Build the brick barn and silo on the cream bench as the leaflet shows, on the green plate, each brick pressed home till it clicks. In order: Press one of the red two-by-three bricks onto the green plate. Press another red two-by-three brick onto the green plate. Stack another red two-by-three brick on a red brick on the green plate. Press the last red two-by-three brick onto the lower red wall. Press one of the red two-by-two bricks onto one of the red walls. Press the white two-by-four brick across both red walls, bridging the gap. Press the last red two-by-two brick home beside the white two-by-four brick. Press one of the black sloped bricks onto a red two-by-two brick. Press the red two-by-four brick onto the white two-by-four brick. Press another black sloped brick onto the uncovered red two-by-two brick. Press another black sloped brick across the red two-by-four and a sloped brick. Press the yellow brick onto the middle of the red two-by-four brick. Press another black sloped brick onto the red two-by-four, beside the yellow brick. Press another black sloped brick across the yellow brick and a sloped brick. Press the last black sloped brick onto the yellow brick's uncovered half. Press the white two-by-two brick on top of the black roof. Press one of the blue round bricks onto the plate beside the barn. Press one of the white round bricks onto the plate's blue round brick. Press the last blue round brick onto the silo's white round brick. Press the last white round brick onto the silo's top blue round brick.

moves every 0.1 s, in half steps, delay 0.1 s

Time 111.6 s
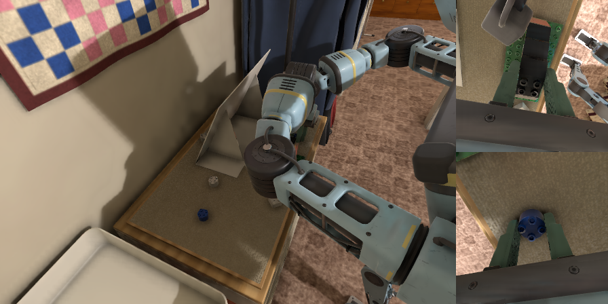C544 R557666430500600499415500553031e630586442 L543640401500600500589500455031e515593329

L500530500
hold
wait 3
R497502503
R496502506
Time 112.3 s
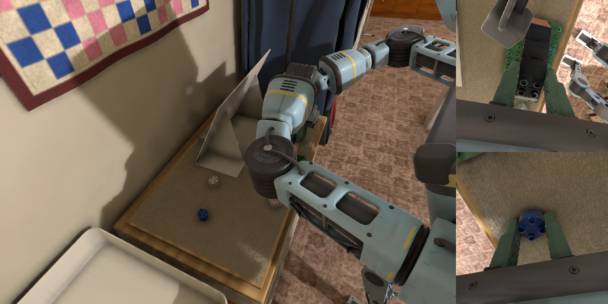C544 R557666430500600499415500553031e630586442 L543640401499600500589501455031e516593329

hold
hold
hold
L500516500
L500506500499500498512
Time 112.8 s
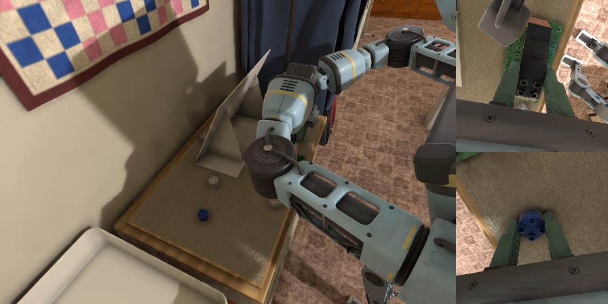C544 R557666430500600499415500553031e630586442 L543640401499600500589501455031e516593329

L500502500
hold
hold
R500502500 L500496500
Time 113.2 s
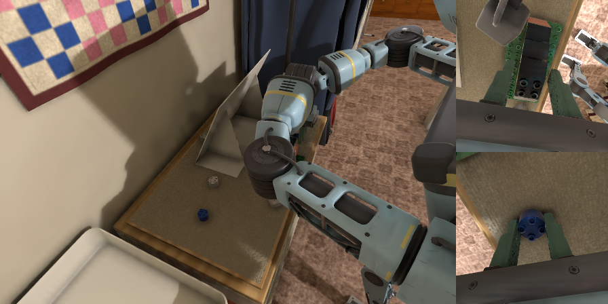C544 R557666431500600499415500553031e630586442 L543640401500600500589500455043e515593329

L499484498e496484500
Re500496500 L497472493
L487462475500496500500
L479462454500490500504
